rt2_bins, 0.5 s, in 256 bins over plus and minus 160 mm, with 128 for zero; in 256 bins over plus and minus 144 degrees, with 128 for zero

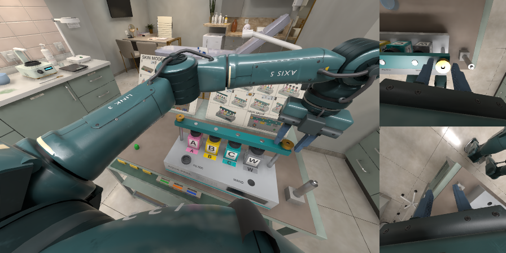R 348 -352 225, 0 0 -100, -76 65 0, 43. L 415 -145 202, 0 0 -100, -21 -98 0, 39. Base. Camera 107 30 476, 68 26 -68, 36 -93 0

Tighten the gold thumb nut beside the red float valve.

0 128 128 128 128 128 128 156 128 128 128 128 128 183 164 128 128 128
